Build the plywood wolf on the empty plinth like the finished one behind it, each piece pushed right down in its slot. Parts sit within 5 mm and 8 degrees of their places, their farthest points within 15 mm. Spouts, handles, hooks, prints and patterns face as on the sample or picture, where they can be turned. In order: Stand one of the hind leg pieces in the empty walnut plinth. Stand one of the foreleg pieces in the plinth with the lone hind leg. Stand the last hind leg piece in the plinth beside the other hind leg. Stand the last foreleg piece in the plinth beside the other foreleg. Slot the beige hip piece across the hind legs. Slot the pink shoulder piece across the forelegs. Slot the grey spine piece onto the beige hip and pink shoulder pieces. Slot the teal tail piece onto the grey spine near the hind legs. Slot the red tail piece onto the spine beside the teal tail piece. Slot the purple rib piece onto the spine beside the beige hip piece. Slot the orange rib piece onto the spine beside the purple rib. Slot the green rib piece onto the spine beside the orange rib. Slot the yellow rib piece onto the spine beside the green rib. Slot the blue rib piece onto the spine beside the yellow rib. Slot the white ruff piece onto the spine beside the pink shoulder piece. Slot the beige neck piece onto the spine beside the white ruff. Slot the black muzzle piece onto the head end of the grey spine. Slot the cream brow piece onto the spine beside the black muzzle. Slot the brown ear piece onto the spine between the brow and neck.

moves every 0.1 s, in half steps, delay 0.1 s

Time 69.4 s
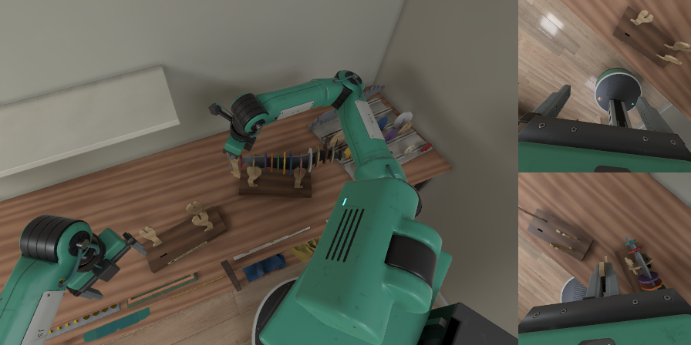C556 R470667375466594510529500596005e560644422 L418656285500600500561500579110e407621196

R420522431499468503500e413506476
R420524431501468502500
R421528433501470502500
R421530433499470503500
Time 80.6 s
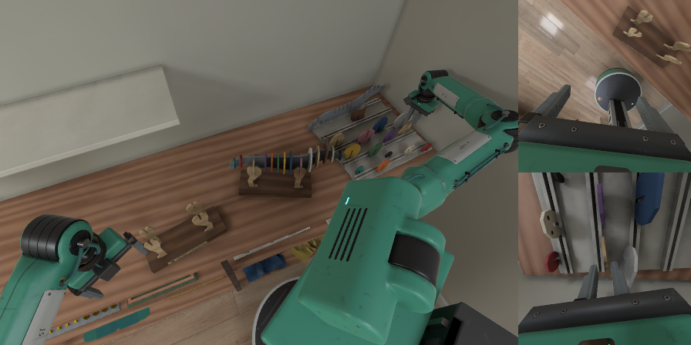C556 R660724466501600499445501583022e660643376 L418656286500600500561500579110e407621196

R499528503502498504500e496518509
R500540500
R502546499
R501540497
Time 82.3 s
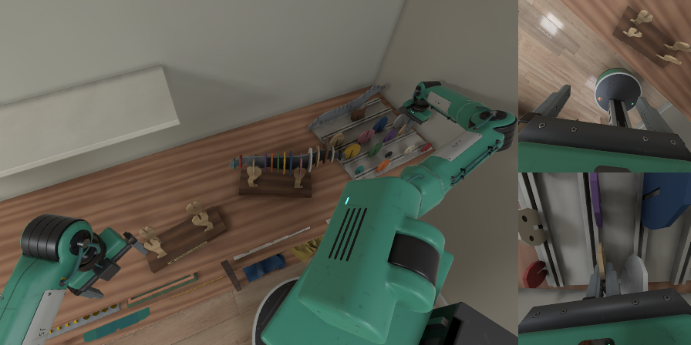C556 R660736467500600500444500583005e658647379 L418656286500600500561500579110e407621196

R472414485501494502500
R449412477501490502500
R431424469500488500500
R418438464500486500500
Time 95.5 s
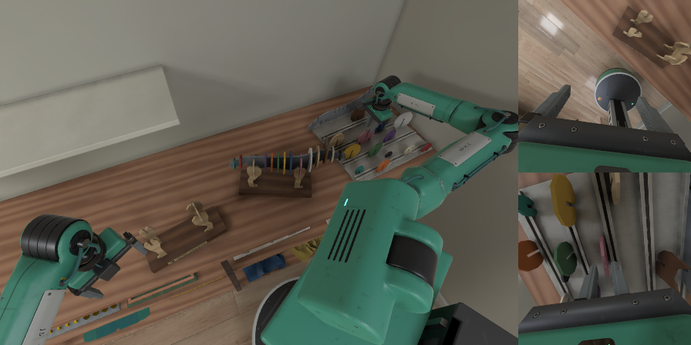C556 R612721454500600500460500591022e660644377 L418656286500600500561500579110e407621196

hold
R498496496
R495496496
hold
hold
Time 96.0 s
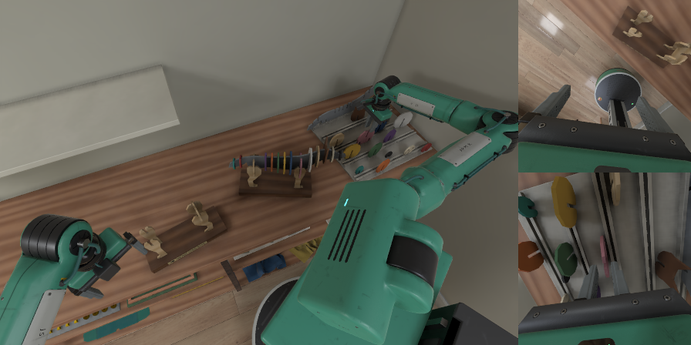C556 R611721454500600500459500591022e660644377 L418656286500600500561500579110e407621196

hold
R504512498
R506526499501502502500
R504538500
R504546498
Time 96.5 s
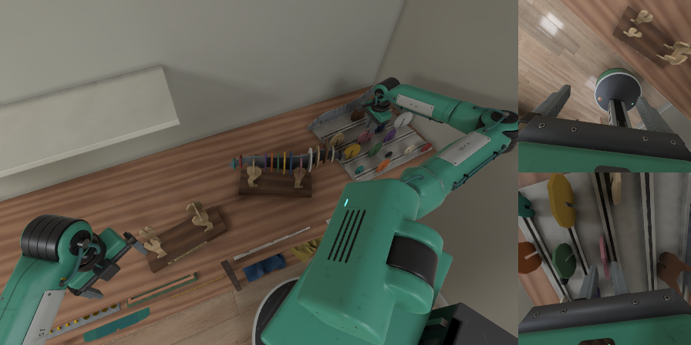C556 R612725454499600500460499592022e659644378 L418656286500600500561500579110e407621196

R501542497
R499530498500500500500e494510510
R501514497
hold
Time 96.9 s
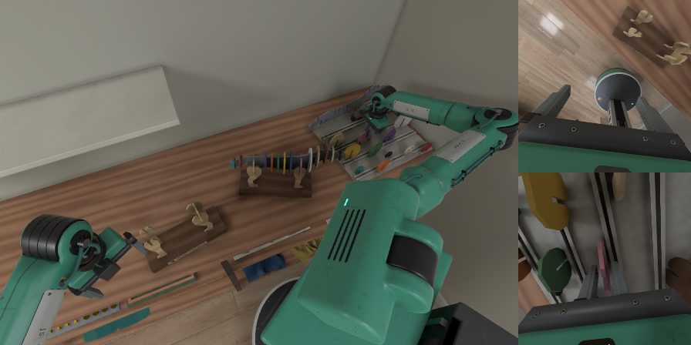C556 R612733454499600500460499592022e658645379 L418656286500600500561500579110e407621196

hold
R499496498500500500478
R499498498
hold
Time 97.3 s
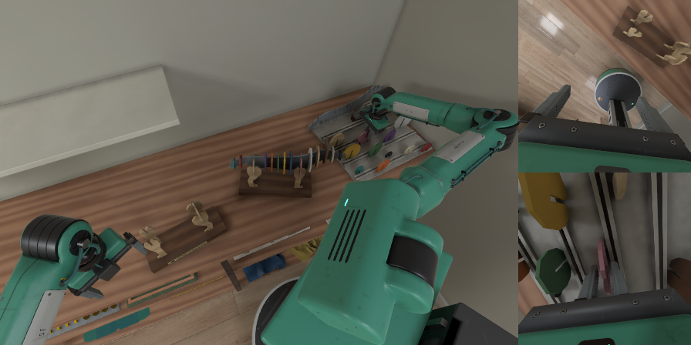C556 R612734454499600500460500592012e658646379 L418656286500600500561500579110e407621196

hold
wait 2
R497480495
R491460491
R471442484500504500500
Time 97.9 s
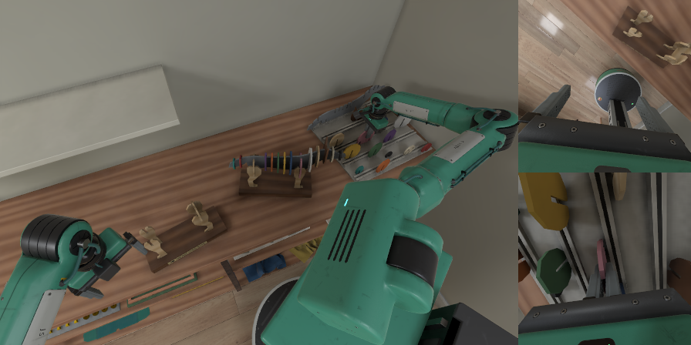C556 R612731454499600500460500592005e659645378 L418656286500600500561500579110e407621196

R447434472499508503500
R428436463499512503500e500502500
R419440459499514503500e495504507
R417446458499512503500e491506514
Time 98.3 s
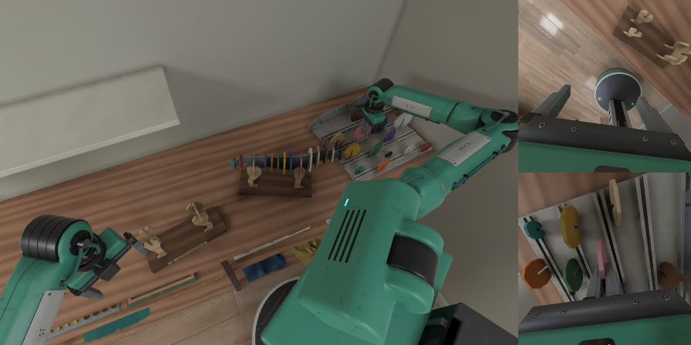C556 R601720449498600500465499594005e660645377 L418656286500600500561500579110e407621196

R416448456499512503500e484504522
R413448456499514503500e479508529
R412452454498514501500
R412450454499516503500
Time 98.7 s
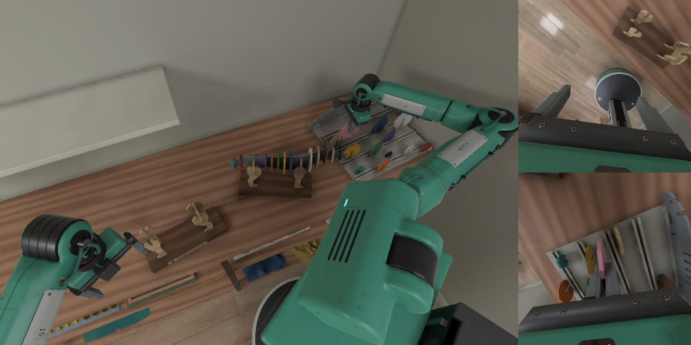C556 R583709440497600500475499597005e657646381 L418656286500600500561500579110e407621196

R414452453499516503500
R415452455500518500500
R415454455499518498500
R414452453499518498500
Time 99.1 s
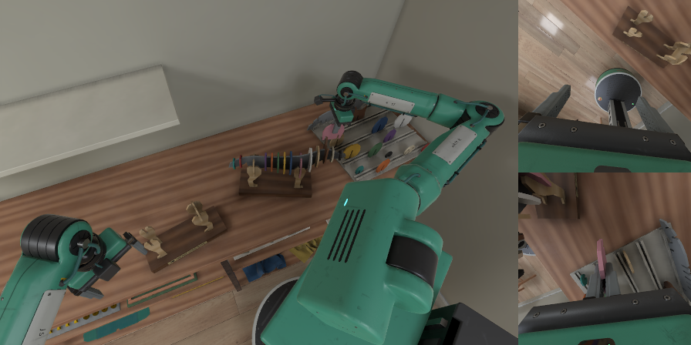C556 R564698430496600500487499599005e650647390 L418656286500600500561500579110e407621196

R414452453500520500500
R416454452499522498500
R416454452501522497500
R416456452501522497500
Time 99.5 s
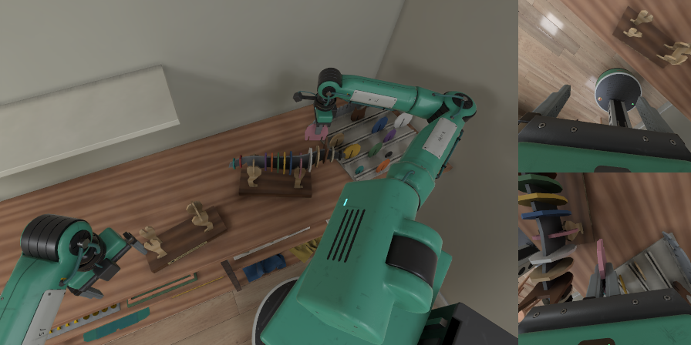C556 R545688420497600500503500600005e637648402 L418656286500600500561500579110e407621196

R415456450500522496500
R414460448498522496500e397494553 Le500500504
R411466448499522498500
R413470447500522500500
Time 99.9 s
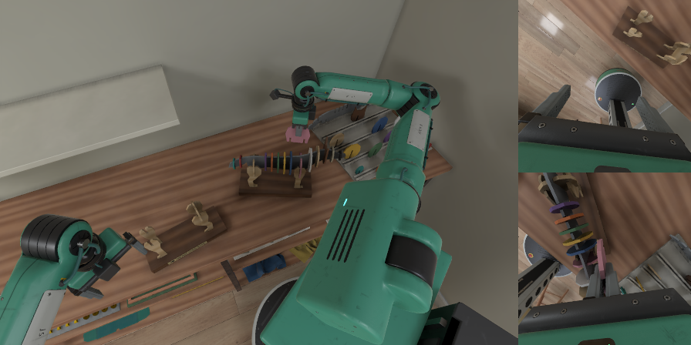C556 R526679410500600500519500598005e616649415 L418656286500600500561500579110e407621196

R412476445500520500500
R412482445501518502500
R408484442501518502500
R411488443501516502500e392482510
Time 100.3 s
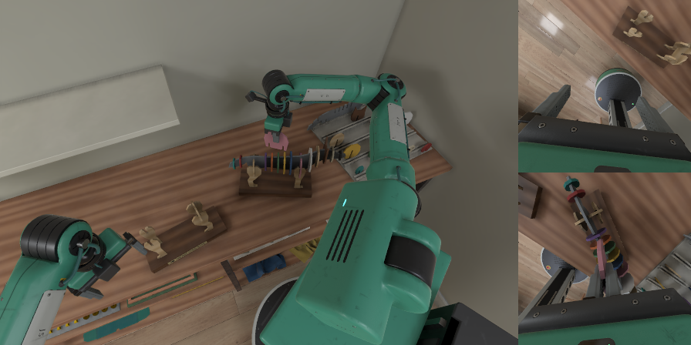C556 R506674398500600500534500594005e592646422 L418656286500600500561500579110e408621196

R413494442502516504500e396468501
R412496440502516504500e401466496
R412498440500514504500e397474489
R413502442500514504500
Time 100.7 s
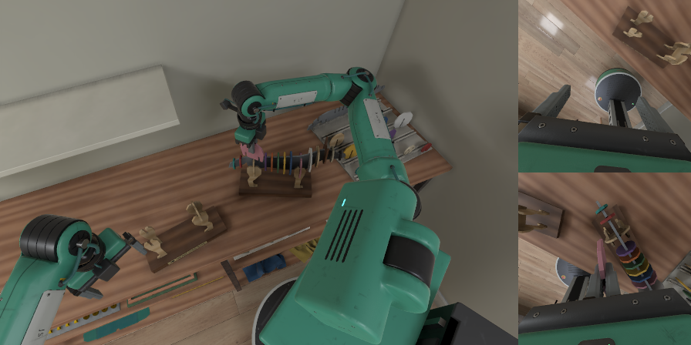C556 R486673386499600501545499589005e569640422 L418656286500600500561500579110e408621196

R411506443503514505500
R413506442503514505500
R414506439502514504500
R414506441501514502500
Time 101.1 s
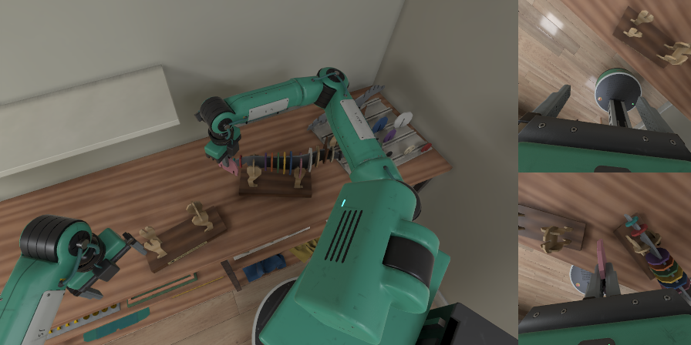C556 R466674373497600503554500584005e547638418 L418656285500600500561500579110e408621196

R414508439501514502500
R415510439501514502500
R415510439501516502500
R415512439499516503500
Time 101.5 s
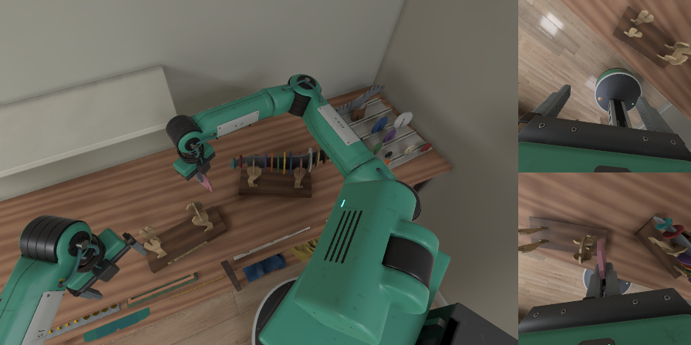C556 R447676360497600503563499577005e525637409 L418656285500600500561500579110e408621196

R418514439499516503500
R420516438500518500500
R420516438498518501500
R419516437497518499500
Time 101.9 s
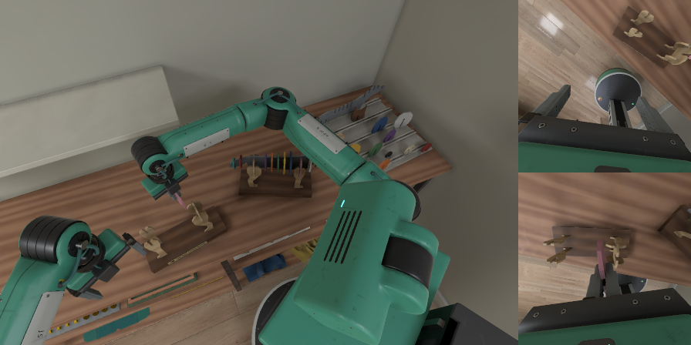C556 R426680344498600503574499567005e503638391 L417656285500600500561500579110e408621196

R422518438497516499500
R425518440498516501500
R432520448498516501500
R450518461498512501500
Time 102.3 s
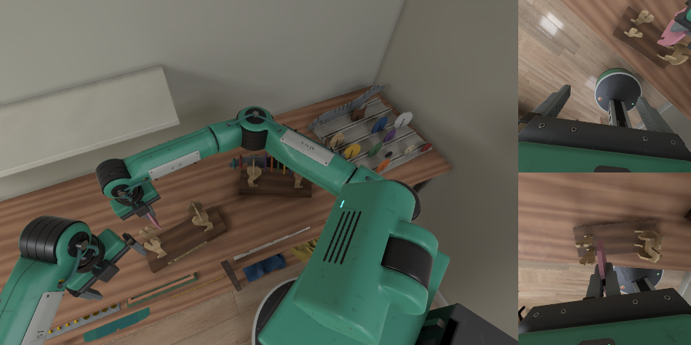C556 R410684332500600502581499559005e492639377 L417656285500600500561500579110e408621196

R469518476498506501500
R488522490
R500524500
R504514503
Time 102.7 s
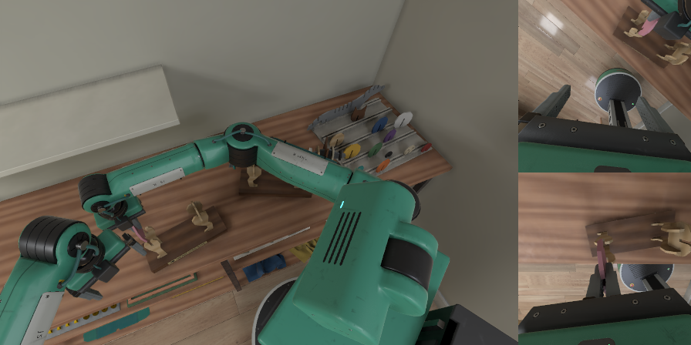C556 R402689326500600501584500554005e486642366 L417656285500600500561500579110e408621196

hold
hold
hold
hold
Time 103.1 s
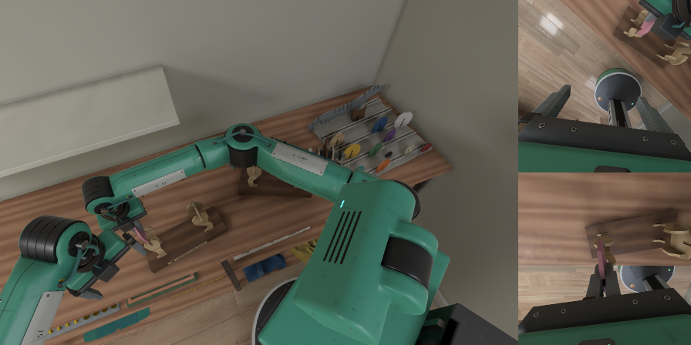C556 R402691326500600501584500554005e486643367 L417656285500600500561500579110e408621196

R505498502500502500500
R508498502
hold
hold
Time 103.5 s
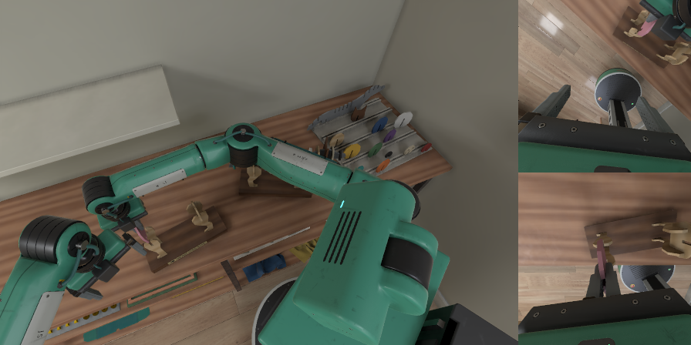C556 R402691326500600501585500553005e486643367 L417656285500600500561500579110e408621196

hold
R504500498497500506500
R505502497492500511500
R508502498492500511500
R505502497493500508500
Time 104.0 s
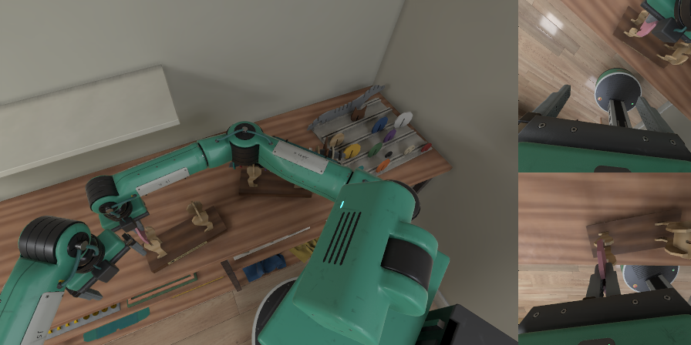C556 R403691326496600498585505553005e488644370 L417656285501600500561500579110e408621196

R504504498
R504508498
R504510500501500502500
R503514501
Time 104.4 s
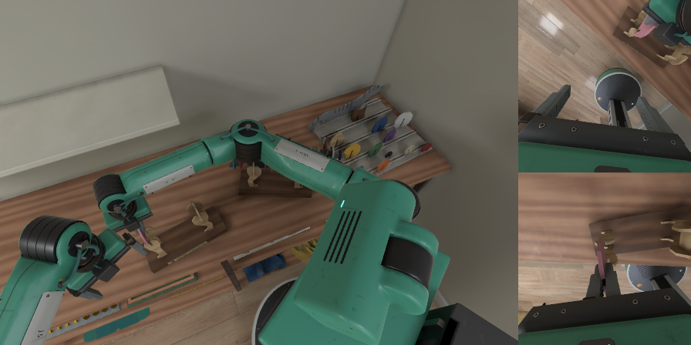C556 R403693325492600495584509553005e489645373 L417656285500600500561500579110e408621196

R503522501502500499500
R504528500503500496500
R504536503503500494500
R502538504503500494500
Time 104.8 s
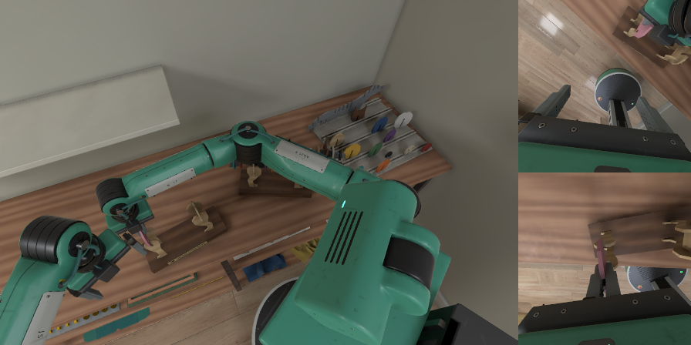C556 R403696325492600496584509553005e489647373 L418656285500600500561500579110e408621196

R501538502505500493500
R504538503506500490500
R504542503
R503542501
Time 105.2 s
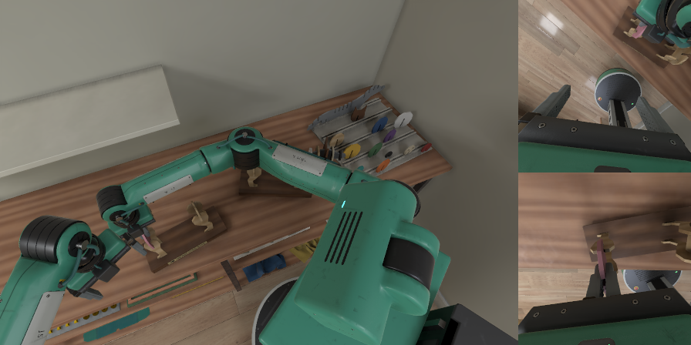C556 R403703325498600499585502553005e487650369 L418656285500600500561500579110e408621196

R504530503
hold
hold
hold
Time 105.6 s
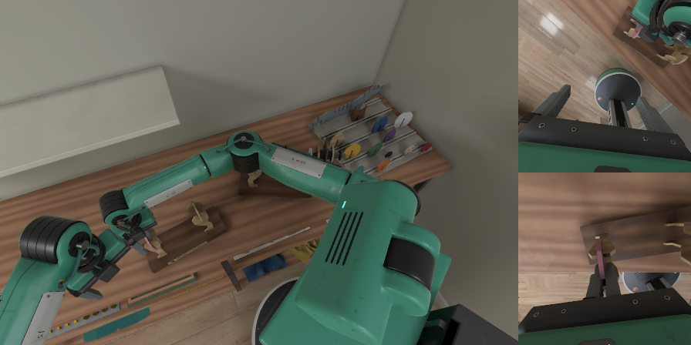C556 R403707325498600500585501553005e487652369 L418656285500600500561500579110e408621196

R503506501
R504502500500500500510
R504500500500500500509
hold
hold
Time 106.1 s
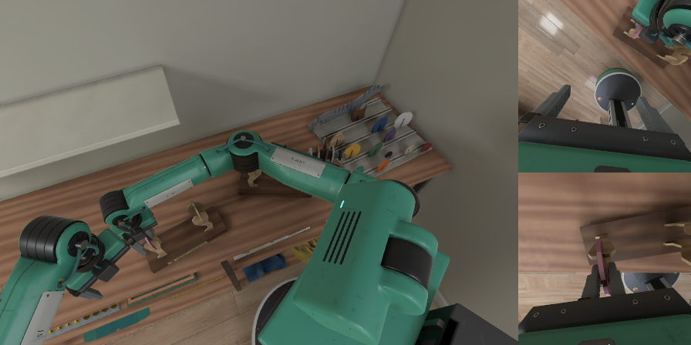C556 R403708325499600500585501553014e487652369 L417656285501600500561500579110e408621196

R504492500
R503478501
R503458501
R506432503
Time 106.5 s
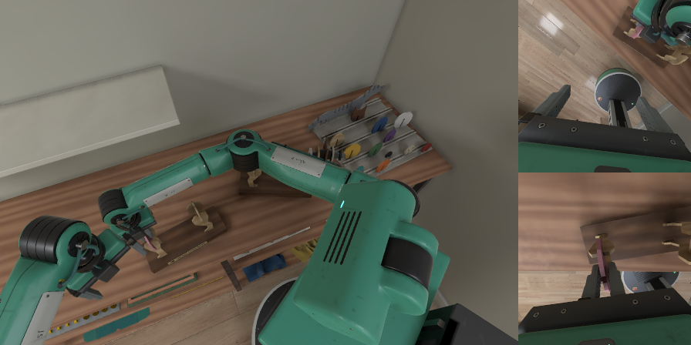C556 R403705325499600500585501553014e487651369 L417656285500600500561500579110e408621196

R515412510500502500508
R530410527500508500500
R549420544498512501500
R563440559498514501500
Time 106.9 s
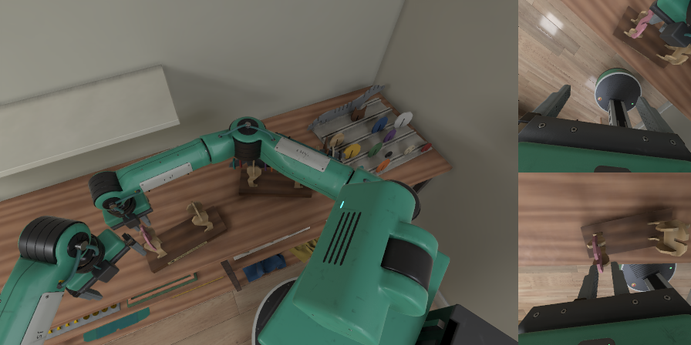C556 R407687329498600500587501550022e489642372 L417656285501600500561500579110e408621196

R574456567500518500500
R579474571499520498500
R581486572499520498500
R582494574499520498500
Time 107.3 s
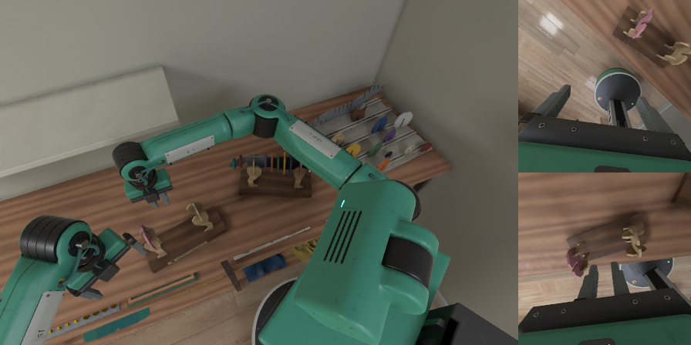C556 R422679344498600499592502538022e502637389 L418656285501600500561500579110e408621196

R582498574499520498500
R582502574499520498500
R582504574499518498500
R583504576499518498500
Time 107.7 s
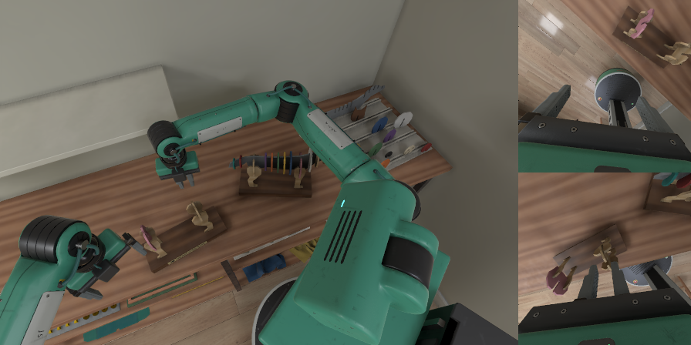C556 R440679360498600499597502524022e519638404 L418656285501600500561500579110e408621196

R582506574502520499500
R584508573502520499500
R583510571502518499500
R581512572502518499500e591504531
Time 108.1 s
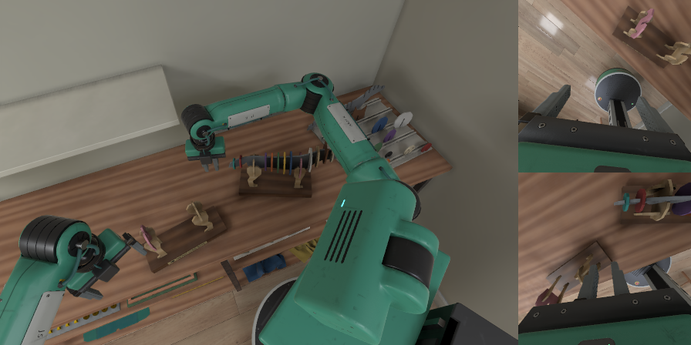C556 R457680376498600500600502510022e539640415 L418656285501600500561500579110e408621196

R581514572502518499500
R580516570502518499500
R580520570502518499500
R580520569502518499500
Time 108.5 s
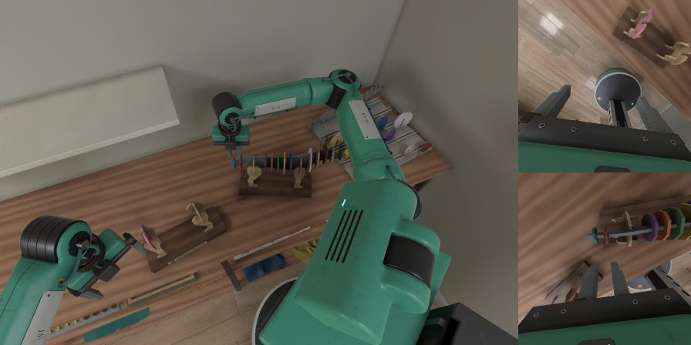C556 R475684392498600502600502496022e560642422 L418656285500600500561500579110e408621195

R581520568502518499500
R582520570502520499500
R581520568501522497500
R581522568499522498500
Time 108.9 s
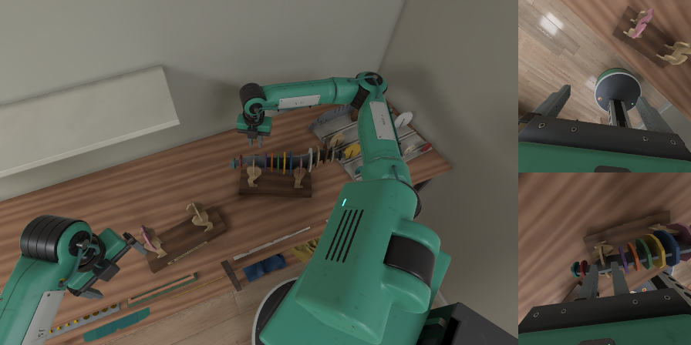C556 R492689407499600503598502481022e581646423 L418656285500600500561500579110e408621196

R579522567498522501500
R580520569498524501500e581502482
R580520566498524501500
R580520566498524501500
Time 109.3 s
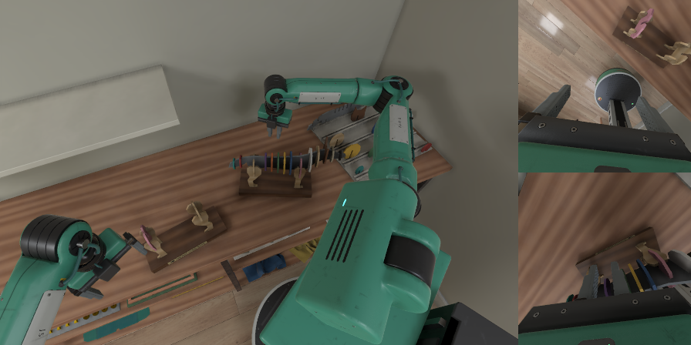C556 R509694423499600501593501464022e601648420 L418656286500600500561500579110e408621196

R580522566498524501500
R579520567498524501500
R580520566496524502500
R580520566496524502500
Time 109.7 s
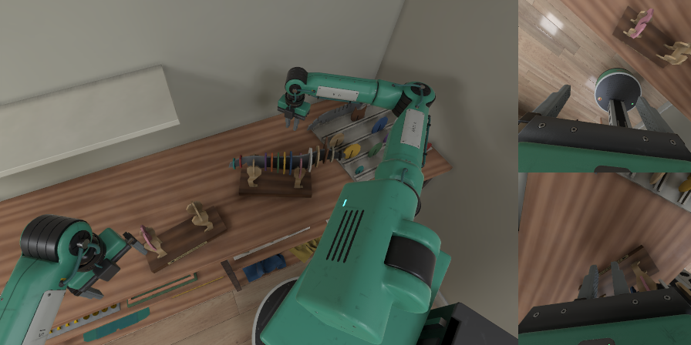C556 R529700440498600499584501446022e620650413 L418656286500600500561500579110e408621196

R579520567498524501500
R579520567500522500500
R580520566500522500500
R580518566500520500500
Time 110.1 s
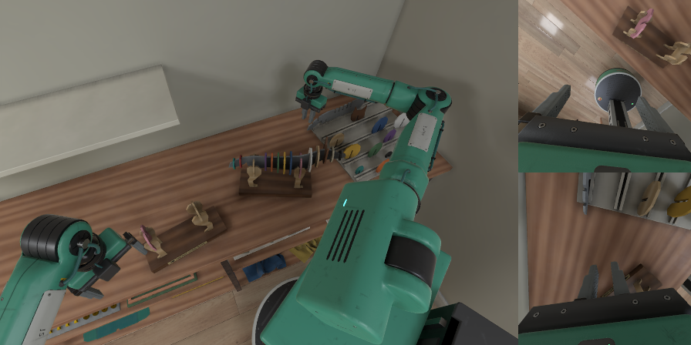C556 R544704453497600498575501434022e627650409 L418656286500600500561500579110e408621196

R579518567500520500500
R579518567502520499500
R579518567502518499500
R581518568504516498500
